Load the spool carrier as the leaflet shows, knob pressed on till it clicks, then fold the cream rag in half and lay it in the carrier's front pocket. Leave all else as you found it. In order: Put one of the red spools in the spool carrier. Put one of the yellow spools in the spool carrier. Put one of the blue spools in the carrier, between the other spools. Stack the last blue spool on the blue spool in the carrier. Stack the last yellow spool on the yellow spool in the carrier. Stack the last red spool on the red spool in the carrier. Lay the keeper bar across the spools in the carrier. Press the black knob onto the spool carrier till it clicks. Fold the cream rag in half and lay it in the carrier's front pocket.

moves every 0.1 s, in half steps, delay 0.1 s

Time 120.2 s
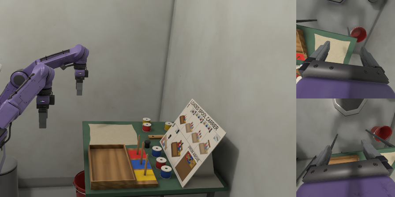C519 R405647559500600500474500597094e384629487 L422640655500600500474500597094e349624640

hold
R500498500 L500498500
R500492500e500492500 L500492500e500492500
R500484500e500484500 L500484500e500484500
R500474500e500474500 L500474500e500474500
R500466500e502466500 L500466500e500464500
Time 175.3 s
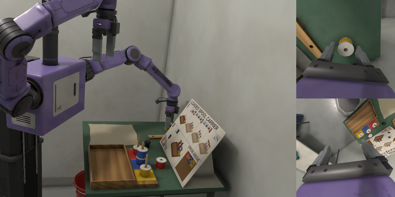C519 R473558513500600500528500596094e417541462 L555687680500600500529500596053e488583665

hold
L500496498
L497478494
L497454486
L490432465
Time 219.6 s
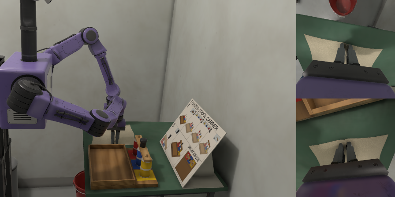C519 R479694618500600500402500479013e467630536 L468694673500600500598500521013e430564669

hold
R502510498498500500495 L500508504500500500496
hold
R504508498 L500508504500500500497
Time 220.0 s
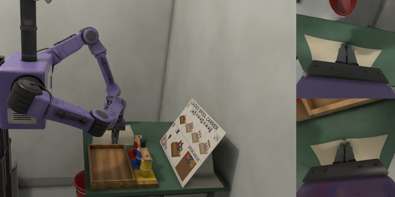C519 R479694618500600501402500480007e467630536 L468694673500600500598500521008e430564669

hold
R502510498500500500495
hold
hold
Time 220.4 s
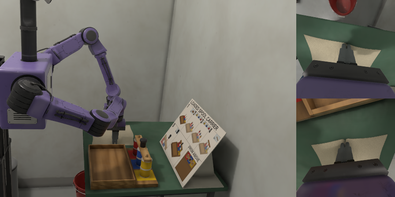C519 R479694618500600500402500480002e467630536 L468694673500600500598500521003e430564669

R502508498
hold
R502510498498500500500
hold
hold
hold
hold
hold
hold
hold
R502508498
hold
R502510498
hold
hold
hold
hold
hold
hold
hold
hold
R502508498
hold
R502510498
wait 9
R502508498
hold
R502510498
hold
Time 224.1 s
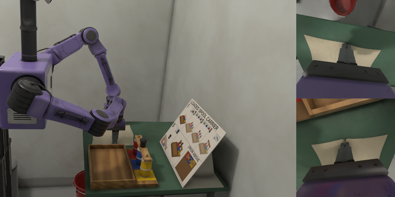C519 R479694618500600500402500479002e467630536 L468694673500600500598500521003e430564669

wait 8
R502508498
hold
R502510496
hold
hold
hold
R502488496 L498486504
R502462496 L498460504
R504428498498500500500e516466496 L500426502
R502398498498498500500e520454498 L498398502500498500500
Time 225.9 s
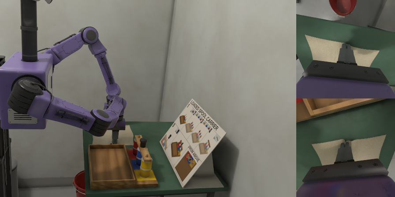C519 R480692618500600500402500480002e468629535 L468692674500600500598500520003e428563669

R500382498e520444500 L498380500
R500376498e520438502 L498374500
R502374498e520430502 L498374502
R504376496e517434504 L500376500
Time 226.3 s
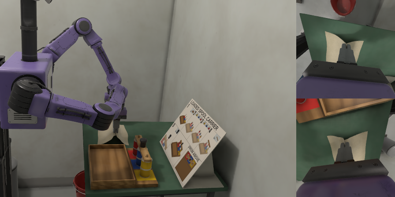C519 R480675618500600500402500479002e471621535 L468675674501600500598500521003e419552668

R505388487 L501386490
R509402473 L506400475
R515428450 L511426451
R521450428e524470435 L519450430
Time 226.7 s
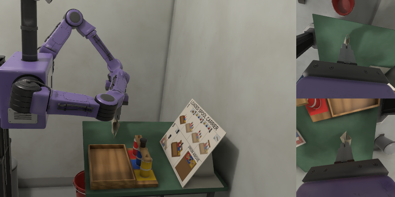C519 R480656617500600500402500479002e474610534 L468656672501600500598500521003e408543666

R528474403e523492411 L527472405
R535490384e520504396 L533488388
R538498374e514506382 L536496376
R539502369e506508379 L535502370500498502500
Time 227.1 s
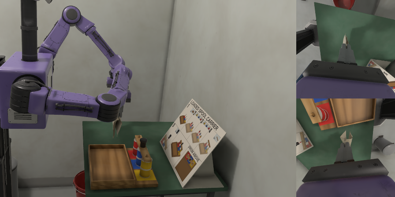C519 R484650604500600500402500479002e478607521 L472650659500600500598500521003e409539658

R537502368498498500500e498508380 L535502368
R537502368e490506380 L535504368
R537504368e482506383 L535504368
R537504368e474504386 L535504368
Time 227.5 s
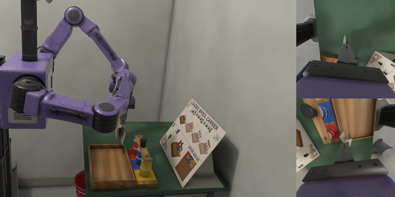C519 R490650583500600501402500478002e478609501 L478650638499600500598501522003e416539647

R537502368e467506389 L535502368
R537502368e461504395 L535504368
R537502368e456502400 L535504368
R537502370e452500406 L535504370
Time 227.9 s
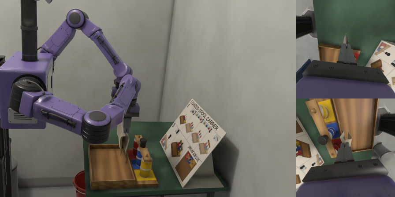C519 R496650562500600501403500478002e473610482 L483651617499600500597501522003e423541635

R538502374e451498416 L534504374
R535502384e452498426 L530504382
R527502405e460498444 L525502405e525528453
R521500428 L519502428e522524476
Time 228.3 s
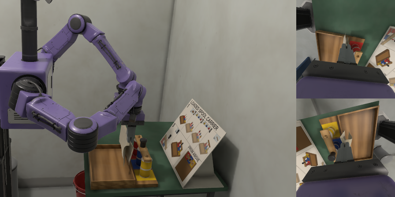C519 R502651542499600500403500478002e465611468 L489651597499600500598501522003e428545624

R512500457 L512500459e515516492
Le508508497
hold
R500500500498498500500
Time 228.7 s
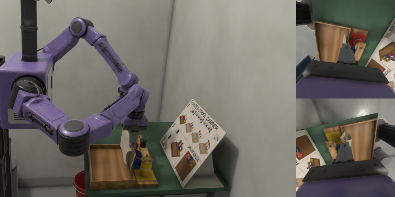C519 R505651533500600500403500478002e461610462 L492651588499600500597501522003e431548620

hold
hold
R500500500
hold
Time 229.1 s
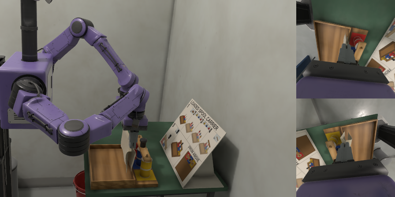C519 R505651532499600500403499477002e461610462 L492651587499600499597501522003e431549620

hold
hold
hold
hold
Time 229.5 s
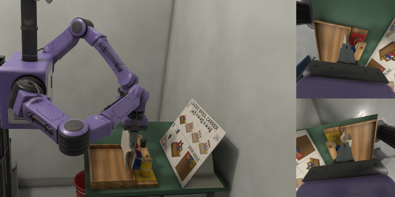C519 R505651532499600500403499477002e461610462 L492651587499600499597501522003e431549620

hold
hold
L498500502
hold
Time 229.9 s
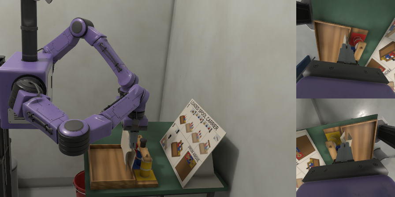C519 R505651532499600500403499477002e461610462 L492651587499600499597501522003e431549620

hold
R498520500500502498500 L496520502502498500500
R494540499 L492538501502498498500e514514501
R481558496 L482556498e519518504
R469566493 L469564495e516516500
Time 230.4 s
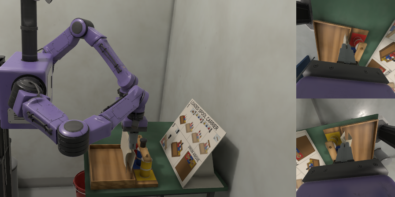C519 R504653532500600500403500477002e460611462 L491654587500600500597500523003e432549620

R455566490 L455564492e512512497
R444562487 L445562489e508510497
R440558486 L439558488e505508493
R438558486 L439558488e508510495
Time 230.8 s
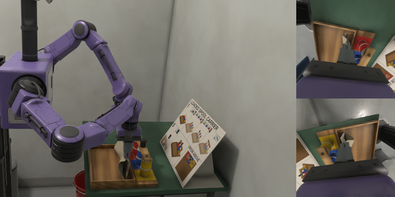C519 R499664531500600500403500478002e456614459 L486664586500600500597500523003e434551620

R438558486 L439558488e509512493
R438558486 L439558488e511516493
R438558486 L437558488e514518495
R438556486 L437558488e516522494
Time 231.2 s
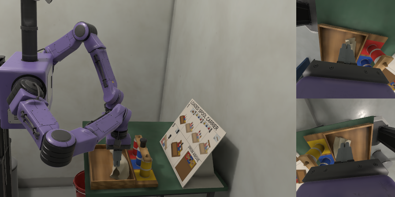C519 R489673529500600500403500478002e451616454 L476673584501600500597499523003e435553619

R438556486 L439556488e518524494
R440554488 L440554488e520526494
R449548489 L449546489e518524494
R459538490 L459538492e516522496
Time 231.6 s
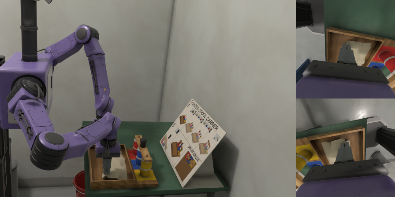C519 R479682526500600500403500478002e445617450 L467682582501600500597499523003e438557618

R473526493 L471526495e512518499
R483518496500500500518 L482518498502500500517e508514501
L490510501e506508501
Le502504500
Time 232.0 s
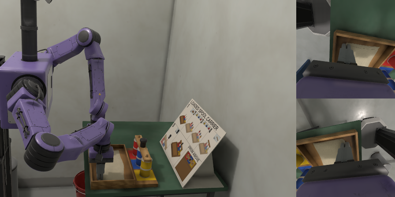C519 R474686525500600500403500477002e443617449 L461687580501600500597499523005e440560618

L498502500
R498500502
hold
hold
